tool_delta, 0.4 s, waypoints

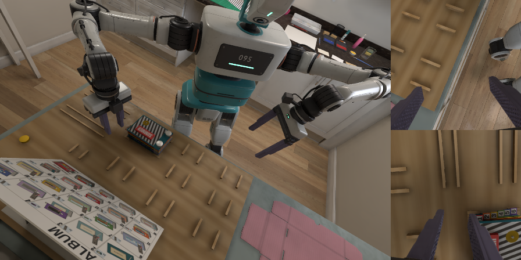R -160 588 409, 0 100 1, 66 -1 75, 40. L 353 521 382, -34 94 -1, -3 -1 100, 109. Camera 684, 18 78 59, 97 -23 0

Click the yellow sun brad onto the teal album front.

R594389512501500532500 L500500500
